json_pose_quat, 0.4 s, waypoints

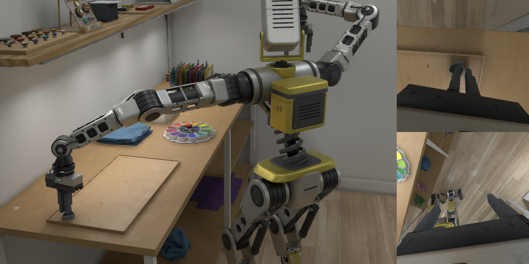R 341 -317 1154, 0 0 -100, 0 -100 0, 110. L 85 797 816, -8 10 -99, 81 59 0, 12. Base. Camera -1305 1032 1588, 83 -43 -36, -47 -88 -2
{"right": {"position": [0.341, -0.317, 1.154], "rotation": [0.000, -1.000, 0.000, 0.000], "gripper": 0.110}, "left": {"position": [0.085, 0.797, 0.816], "rotation": [0.059, -0.450, -0.891, -0.029], "gripper": 0.012}, "base": [0.000, 0.000, 0.000]}

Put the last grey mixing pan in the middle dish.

{"left": {"position": [0.085, 0.797, 0.814], "gripper": 0.000}}
